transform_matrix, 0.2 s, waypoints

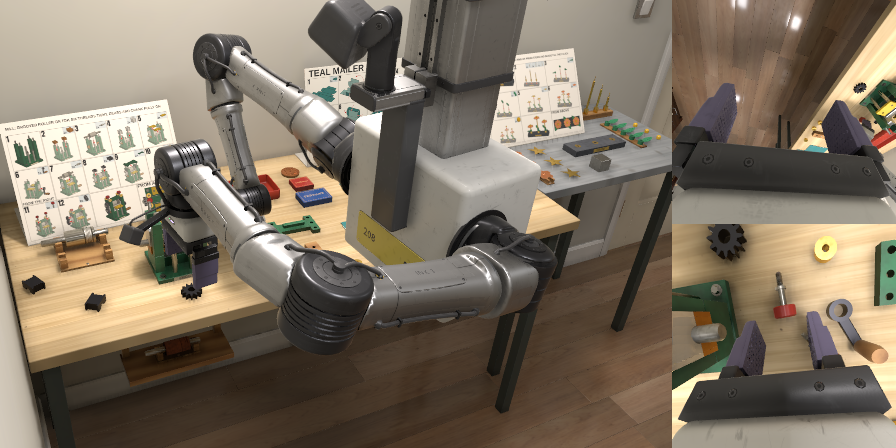R 135 -518 66, -6 -56 -82, -99 11 0, 47. L 440 -87 359, 0 0 -100, 0 -100 0, 94. Base. Camera 813 783 1043, -51 -67 -54, -82 57 7
right matrix: -0.091 -0.994 -0.065 0.135 -0.818 0.112 -0.564 -0.518 0.568 0.001 -0.823 0.066; gripper: 0.047
left matrix: 1.000 0.001 0.000 0.440 0.001 -1.000 0.000 -0.087 0.000 0.000 -1.000 0.359; gripper: 0.094
base: 0.000 0.000 0.000

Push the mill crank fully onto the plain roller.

right matrix: -0.090 -0.994 -0.059 0.134 -0.816 0.108 -0.568 -0.518 0.571 -0.003 -0.821 0.066
